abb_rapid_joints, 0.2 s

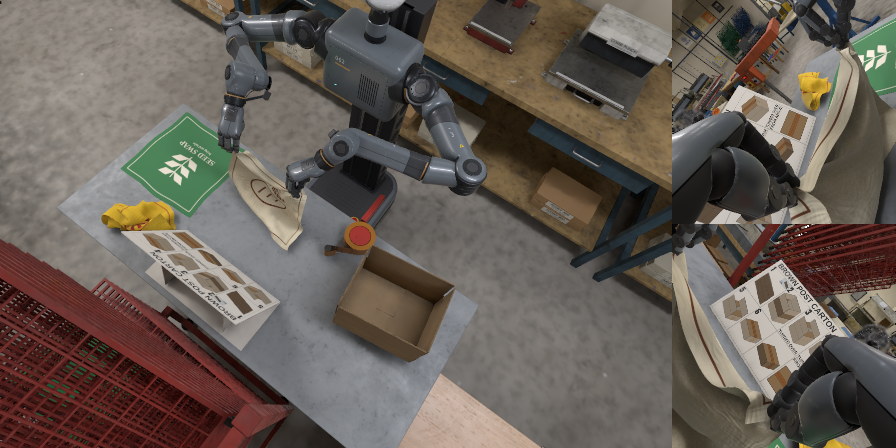R joints 17 71 -15 141 48 -66 35, 519 -192 237, 23 0 -97, 88 42 21, 0, tips 16 41 123, 24 48 124, 6 50 125, -13 48 121. L joints 60 72 -57 137 52 -58 40, 518 57 245, 23 0 -97, -69 70 -16, 0, tips 16 -42 124, 24 -53 126, 6 -47 125, -13 -48 121. Torso joints 637. Base. Camera 979 446 1299, -37 -19 -91, -58 81 7
T_ROB_R: MoveAbsJ [17.1,70.9,-15.4,140.5,48.2,-66.4,35.2], vmax, fine, tool0;
T_ROB_R: g_MoveTo 0.0;
T_ROB_R: Set_thumb [15.6,41.3,123.4];
T_ROB_R: Set_index [23.6,48.1,124.2];
T_ROB_R: Set_middle [5.6,50.2,125.3];
T_ROB_R: Set_ring [-12.6,47.8,121.4];
T_ROB_L: MoveAbsJ [59.9,71.8,-56.6,137.1,52.1,-58.0,39.8], vmax, fine, tool0;
T_ROB_L: g_MoveTo 0.0;
T_ROB_L: Set_thumb [15.5,-41.8,123.9];
T_ROB_L: Set_index [24.0,-52.7,125.6];
T_ROB_L: Set_middle [5.6,-47.4,124.9];
T_ROB_L: Set_ring [-12.6,-48.0,121.2];
Set_torso [636.8];
Set_base [0.0,0.0,0.0];

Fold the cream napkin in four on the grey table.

T_ROB_R: MoveAbsJ [18.6,71.7,-12.7,141.5,49.7,-67.5,35.5], vmax, fine, tool0;
T_ROB_R: Set_thumb [20.5,67.5,111.4];
T_ROB_R: Set_index [22.6,33.6,117.3];
T_ROB_R: Set_middle [5.6,41.1,120.6];
T_ROB_R: Set_ring [-12.2,48.7,121.4];
T_ROB_L: MoveAbsJ [61.9,72.7,-54.2,137.6,53.5,-59.5,40.4], vmax, fine, tool0;
T_ROB_L: Set_thumb [20.1,-69.9,111.4];
T_ROB_L: Set_index [22.0,-34.3,117.6];
T_ROB_L: Set_middle [5.6,-39.4,120.5];
T_ROB_L: Set_ring [-12.7,-48.7,121.2];
